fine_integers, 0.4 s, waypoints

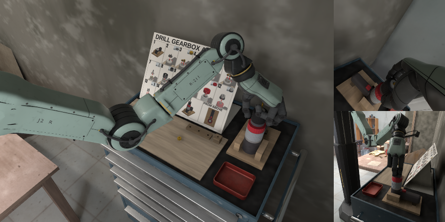R 714 -327 175, 2 1 -100, 30 -95 0, 47, tips 19 23 148, 30 89 150, 8 89 150, -13 48 79. Base. Camera 130 -502 711, 53 52 -67, 67 -74 -5
71404,-32661,17525,-31013,-4791,-255,4662,1902,2303,14816,3029,8857,14959,777,8892,14969,-1327,4848,7945,0,0,0

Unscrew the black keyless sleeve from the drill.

71383,-32621,17771,-31202,3949,-17,4697,1873,2275,14820,3028,8862,14957,776,8898,14965,-1328,4849,7870,-1,0,-1
